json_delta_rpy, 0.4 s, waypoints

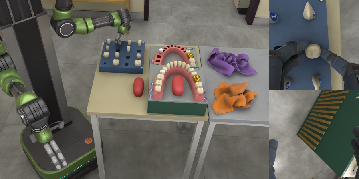R 617 -221 162, 53 0 -85, 85 0 53, 126, tips 0 -75 146, 12 74 147, -12 74 147. L 34 500 52, -19 -15 -97, -60 80 0, 18, tips 0 18 146, 12 -18 147, -12 -18 147. Base. Camera 1276 -369 1153, -55 44 -71, 62 79 1

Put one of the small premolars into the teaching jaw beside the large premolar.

{"right": {"position": {"x": -0.1, "y": 0.1, "z": 0.1}}, "left": {"position": {"x": 0.0, "y": -0.2, "z": 3.3}, "rotation": {"roll": 0.1, "pitch": 0.1, "yaw": -0.1}, "grip": 0.01, "thumb": {"thumb_x": 0.0, "thumb_y": -18.0, "thumb_z": -7.6}, "index": {"index_x": 0.0, "index_y": 14.4, "index_z": -5.4}, "middle": {"middle_x": 0.0, "middle_y": 14.3, "middle_z": -5.3}}}
